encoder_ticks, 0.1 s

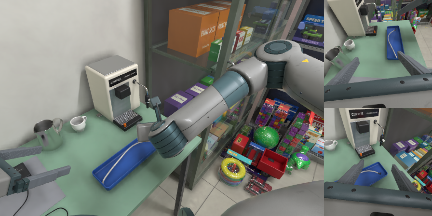R joints 91 -9 -111 112 -146 96 120, 565 170 176, 81 11 -58, 13 -99 0, 90. L joints -21 38 48 124 -92 81 -36, 429 482 163, 67 -47 -58, -57 -82 0, 126. Torso joints 733. Camera 62 185 648, 78 -7 -62, -6 -100 3
3087,1951,785,3320,390,3145,3417,90,1804,2484,2597,3455,1004,2969,1635,126,733

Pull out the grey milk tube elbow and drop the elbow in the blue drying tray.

done
